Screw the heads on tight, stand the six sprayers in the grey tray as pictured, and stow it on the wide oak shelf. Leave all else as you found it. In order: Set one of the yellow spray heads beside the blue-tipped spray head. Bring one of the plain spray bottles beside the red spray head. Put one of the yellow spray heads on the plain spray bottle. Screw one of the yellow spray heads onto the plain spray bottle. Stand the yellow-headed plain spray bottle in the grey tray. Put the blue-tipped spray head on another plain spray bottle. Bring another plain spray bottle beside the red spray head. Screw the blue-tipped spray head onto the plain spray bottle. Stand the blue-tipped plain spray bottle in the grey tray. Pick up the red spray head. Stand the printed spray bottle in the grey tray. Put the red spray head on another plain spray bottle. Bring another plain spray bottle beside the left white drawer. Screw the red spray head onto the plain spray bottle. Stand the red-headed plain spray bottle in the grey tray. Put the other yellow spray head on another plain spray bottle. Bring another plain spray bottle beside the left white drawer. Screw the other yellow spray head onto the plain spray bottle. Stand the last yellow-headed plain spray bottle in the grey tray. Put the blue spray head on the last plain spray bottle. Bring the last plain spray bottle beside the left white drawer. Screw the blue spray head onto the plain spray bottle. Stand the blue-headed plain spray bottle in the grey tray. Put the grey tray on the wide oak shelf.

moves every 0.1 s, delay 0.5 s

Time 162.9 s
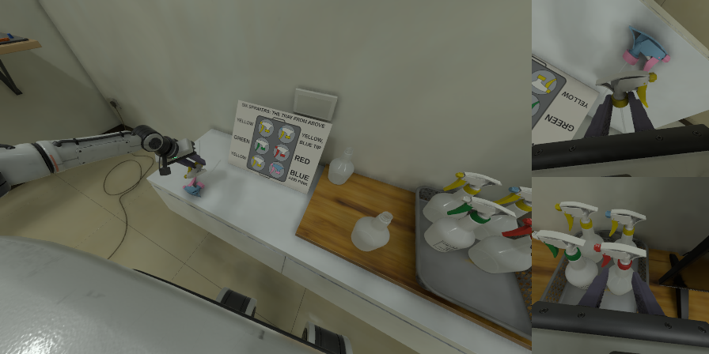C547 R665607286532570564589501455048e627529176 L437634387524585547411539476032e384552295

R454494517493488501500 L547462466483487472500
R454495516494487501500 L544461464481490473500
R453497513495487501500 L541459461479492473500
R451499510496486501500 L539458458477495474500e493490493
R450500506498485500500 L536457457476497476500e496493495
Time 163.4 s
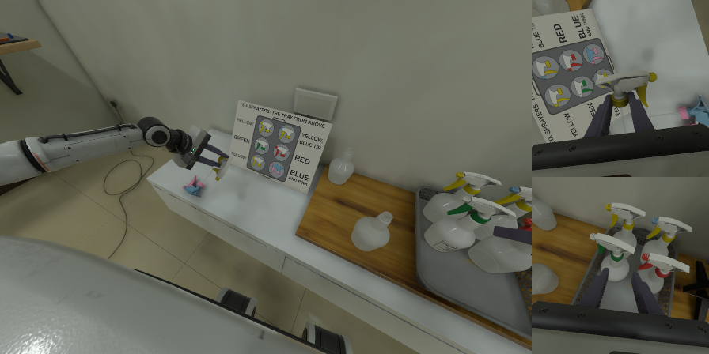C547 R641602295517581556596499472048e630537183 L467616372551576541454564439032e381550292

R450501504500485500500 L533456457474499477500e497496496
R452503501502485501500 L529460459474502480500e499498499
R455505497504485502500 L524464464477503484500e501501501
R460506495506487502500 L518471471482503488500
R467506494507489503500 L512480480487503492500
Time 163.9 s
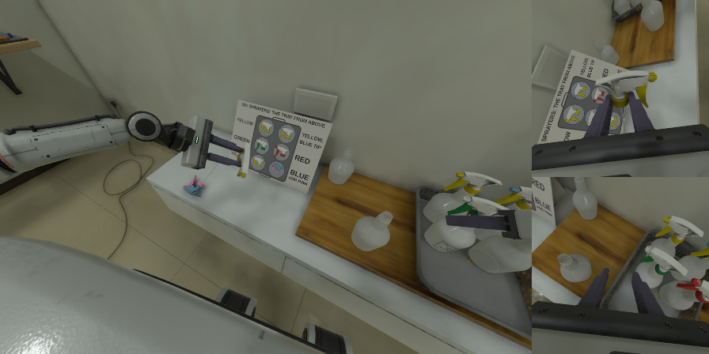C547 R614600302502586552600498499048e632547194 L489593350579558523493545411032e377546288

R476509498506492503500 L508488488491502495500
R486512504504496502500 L505492493495501497500
R492512507 L503494494496501497500
R497509507 L503495494496501498500
R499507504 L502497496497501499500
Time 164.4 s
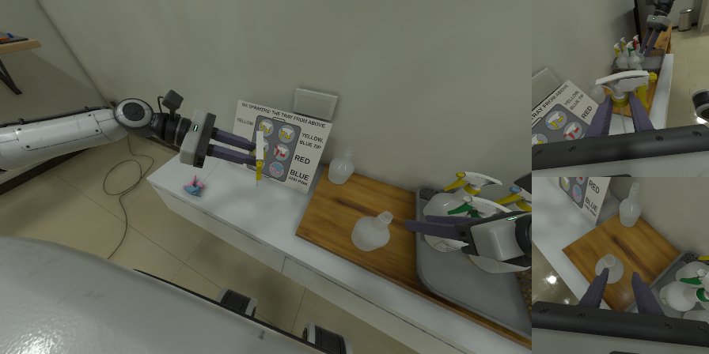C547 R591603301486581557597499524048e632549194 L500575332592539501497508400032e377546288

hold
hold
L500500500
hold
R499502502500500500518
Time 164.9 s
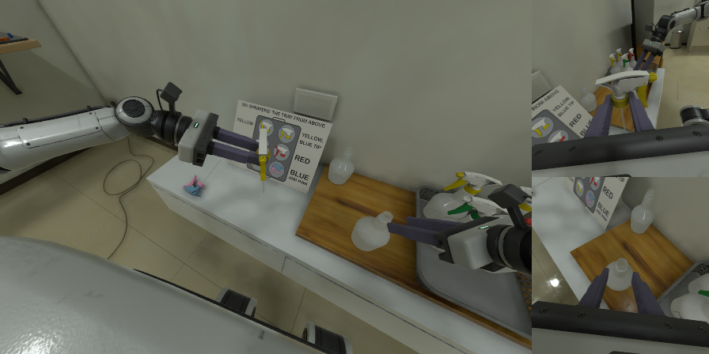C547 R587608303483578560596500527048e631552196 L502572329594535496495500400032e378547289

R499506505
R498511509
R497516514
R496519516
R496519515
R496516512
R497512509500500500500
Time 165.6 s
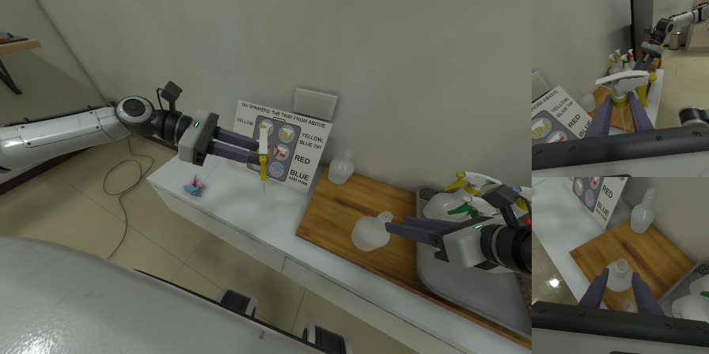C547 R587610305483579560596500527048e631555198 L502572329594535495495500400032e378547289

R498509507
R499506505
R499503502
hold
R500500500
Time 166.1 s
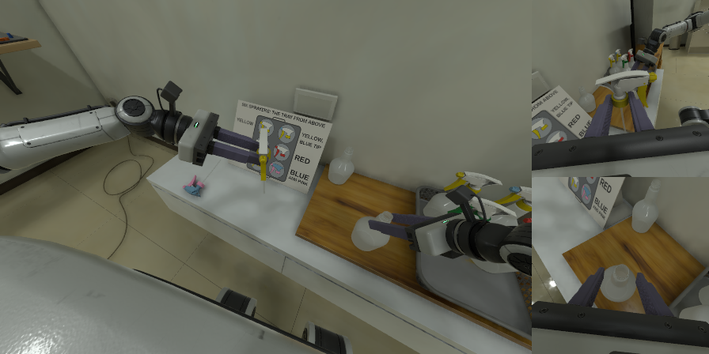C547 R584620312483579559596500527066e629564205 L502572329594535495495500400032e378547289

hold
hold
R500500500500500500464
hold
hold
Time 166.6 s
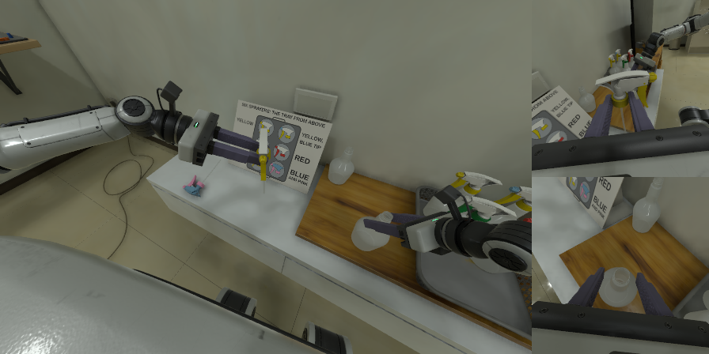C547 R584622314483579559596500527066e628566206 L502572329594535495495500400032e378547289

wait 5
R500494500
R500485500500500500504
R495480502e502493507
R485483505
R470490510500501500500
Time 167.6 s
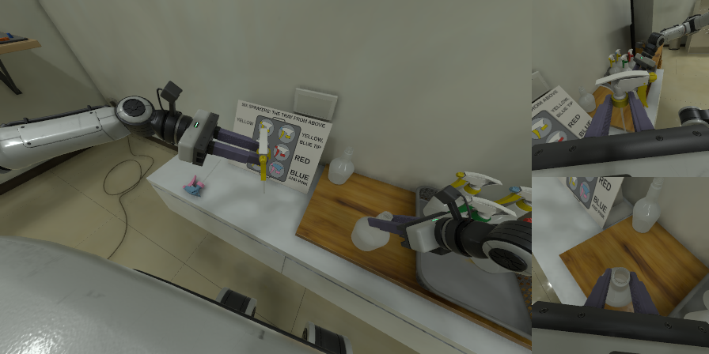C547 R584622314483579559596500527037e628566206 L502572329594535495495500400032e378547289

R454496514500502500500
R443501516500503500500
R439503514500503500500
R438504513500502500500
R438506513500502500500
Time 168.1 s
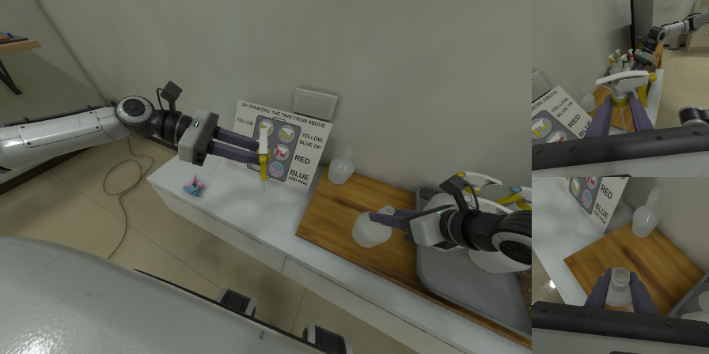C547 R579614316483579559596500527037e628567213 L502572329594535495495500400032e378547289

R440507512500503500500
R445508512501503500500e456515536
R451509511501503500500e460510529
R458509510500503500500
R468511507500503501500
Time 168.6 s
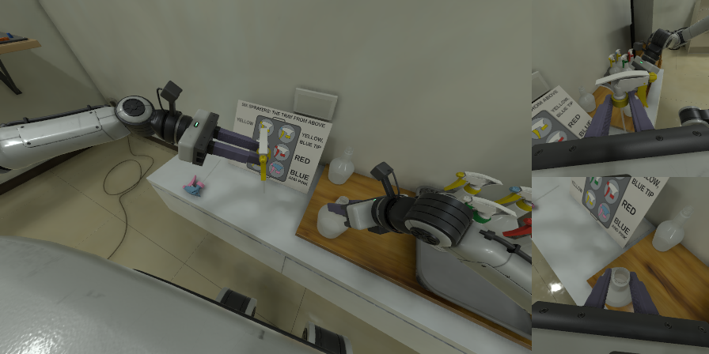C547 R548616324486579560597500523037e610583239 L502572329594535495495500400032e378547289

R480515504
R490517502
R496515501500500500500
R500510500
R500504499
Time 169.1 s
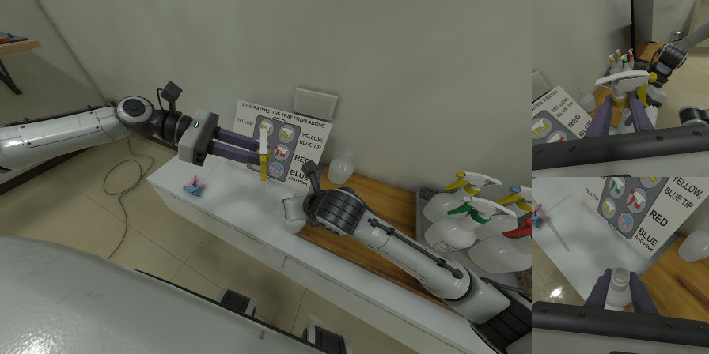C547 R521621330491579561599499516037e588589254 L502572329594535495495500400032e378547289

hold
hold
hold
R500501500499500500540
R500501500499500500540
